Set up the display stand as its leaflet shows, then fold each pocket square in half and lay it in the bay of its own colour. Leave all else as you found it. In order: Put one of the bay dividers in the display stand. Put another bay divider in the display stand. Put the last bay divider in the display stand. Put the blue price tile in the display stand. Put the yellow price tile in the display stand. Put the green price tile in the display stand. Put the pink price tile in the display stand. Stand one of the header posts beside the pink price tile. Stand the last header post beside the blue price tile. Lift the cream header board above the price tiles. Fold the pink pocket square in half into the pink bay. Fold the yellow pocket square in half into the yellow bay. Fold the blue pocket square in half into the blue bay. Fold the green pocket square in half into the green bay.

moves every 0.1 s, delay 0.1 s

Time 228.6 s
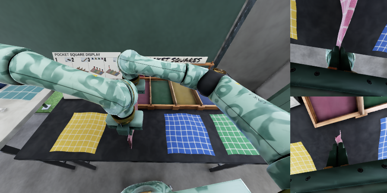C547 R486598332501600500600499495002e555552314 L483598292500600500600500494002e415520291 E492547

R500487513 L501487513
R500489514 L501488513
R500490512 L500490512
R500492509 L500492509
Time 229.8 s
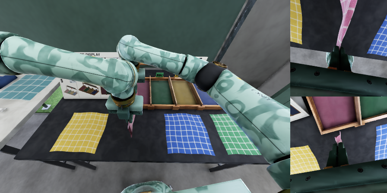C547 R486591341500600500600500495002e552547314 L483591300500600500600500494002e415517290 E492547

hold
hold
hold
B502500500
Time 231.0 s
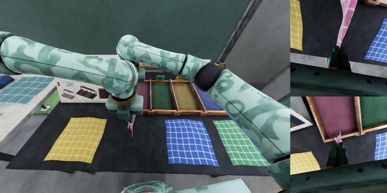C547 R486591341501600500600499495002e552546314 L484591300500600500600500494002e415517290 E492547

B522495502
B521495502
B521494502
B520495502
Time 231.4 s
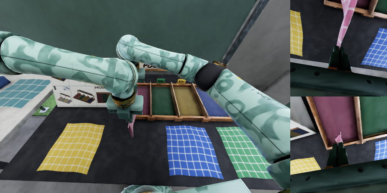C547 R486591341501600500600499495002e552546313 L484590300500600500600500494002e415517289 E492547

B517496502
B514496502
R499499498 B512496501
B509498501
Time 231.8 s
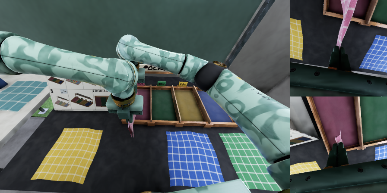C547 R486591341501600500600499495002e552546314 L484590300500600500600500494002e415517289 E492547

B505499500
hold
hold
hold
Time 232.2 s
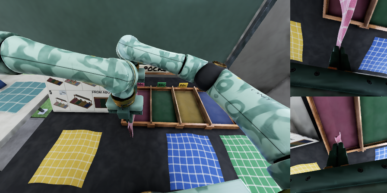C547 R486591341501600500600499495002e551546314 L484590300500600500600500494002e415517290 E492547

hold
hold
hold
hold
hold
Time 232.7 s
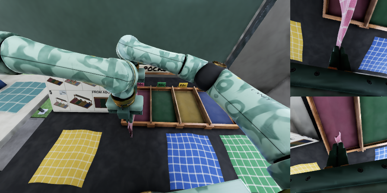C547 R486591341501600500600499495002e551546314 L484590300500600500600500494002e415517290 E492547

R499500503500500501500 L499500503500500501500
R498501507500500503500 L498501507500500503500
R497502512500500505500 L497502513500500505500
R496502518501500507500 L497503518501500507500
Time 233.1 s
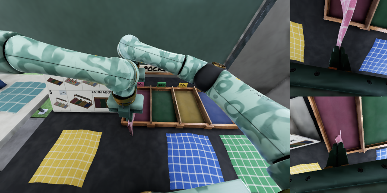C547 R486591343499600500600501495002e551547314 L483591302498600500600502494002e416517290 E492547

R494503521501500508500 L495504521501500508500
R493503523501500509500 L494504523501499508500
R493503523501499510500 L494503524501500509500
R493504523501499509500 L495503523501500509500
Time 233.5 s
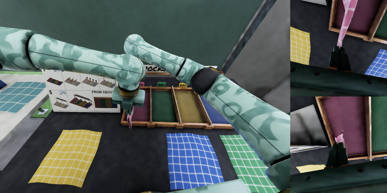C547 R483593353486599500599514495002e550551313 L481593312485599500599515495002e422516292 E492547

R494504523501500509500 L496504523501500508500
R493504522501500509500 L495505522501500508500
R492506520501500509500 L493507520502500509500
R492509518501500510500 L492509518502500510500
